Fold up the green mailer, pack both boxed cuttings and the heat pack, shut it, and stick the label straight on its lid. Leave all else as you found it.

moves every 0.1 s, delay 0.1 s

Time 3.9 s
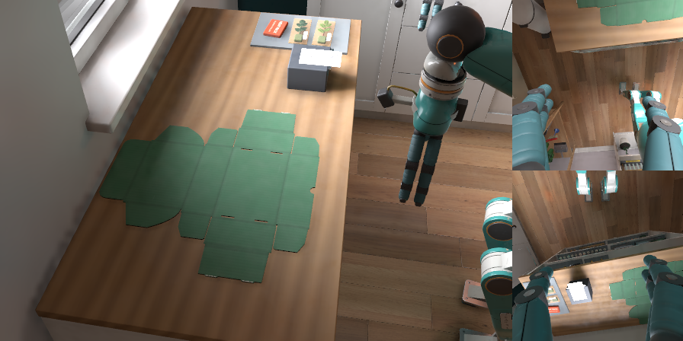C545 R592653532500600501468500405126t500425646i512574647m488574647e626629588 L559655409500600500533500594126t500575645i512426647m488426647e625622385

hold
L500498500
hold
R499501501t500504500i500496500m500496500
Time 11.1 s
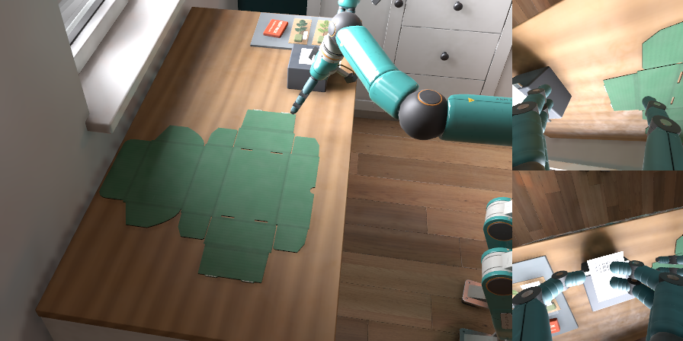C545 R555704585494599484468483407030t500476629i512523630m488523630e631655608 L527713532477594525451511413126t500575645i512426647m488426647e573663449

L497495455495493485500e500493482
L500494462497494487500e500492484
L501493469498495489500
L501493474498497491500
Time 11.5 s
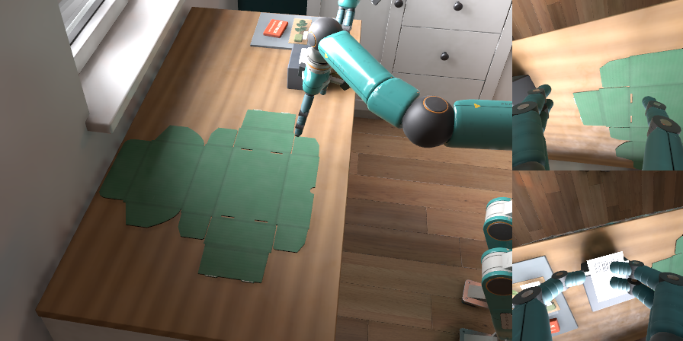C545 R555704585494599484468483407030t500476629i512523630m488523630e631655608 L527711515494598518462514409126t500575645i512426647m488426647e573661443

L502495480499498493500
L502496486500498495500
L501498492500499497500
L500499496499500498500
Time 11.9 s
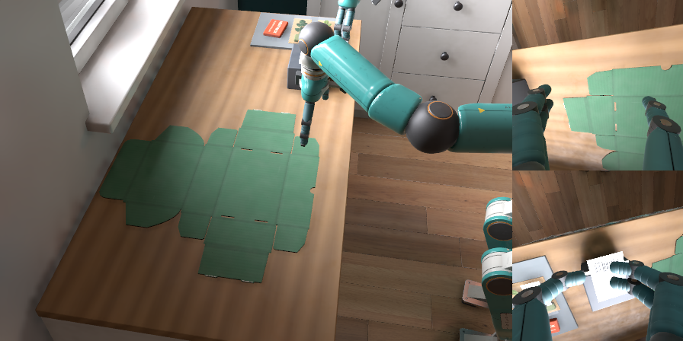C545 R555704585494599484468483407030t500476629i512523630m488523630e631655608 L528709506505598517468518407126t500575645i512426647m488426647e573660438

hold
L500500501500500500500
hold
hold
